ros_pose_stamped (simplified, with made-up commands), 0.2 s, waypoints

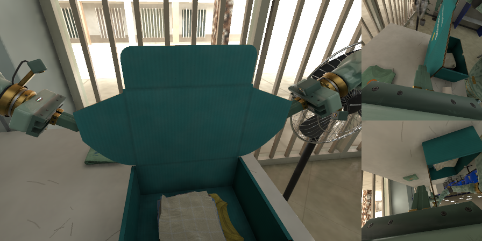R 583 -319 227, 8 81 -58, -100 9 0, 0. L 591 156 228, 5 -82 -58, -100 -7 0, 0. Base. Head -8 30. Camera 226 -13 445, 86 -12 -50, -14 -99 0
right_pose: {position: {x: 0.5825, y: -0.3193, z: 0.2273}, orientation: {x: -0.598, y: 0.657, z: 0.308, w: 0.339}}
right_gripper: {position: 0.0000}
left_pose: {position: {x: 0.5907, y: 0.1564, z: 0.2278}, orientation: {x: 0.649, y: -0.606, z: 0.335, w: 0.315}}
left_gripper: {position: 0.0000}
base: {forward: 0.0000, left: 0.0000, turn_left: 0.000}
head: {pan: -0.140, tilt: 0.522}

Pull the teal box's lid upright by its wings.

right_pose: {position: {x: 0.5776, y: -0.3137, z: 0.2267}, orientation: {x: -0.598, y: 0.657, z: 0.308, w: 0.339}}
left_pose: {position: {x: 0.5854, y: 0.1507, z: 0.2282}, orientation: {x: 0.649, y: -0.606, z: 0.335, w: 0.315}}
base: {forward: 0.0000, left: -0.0001, turn_left: 0.000}
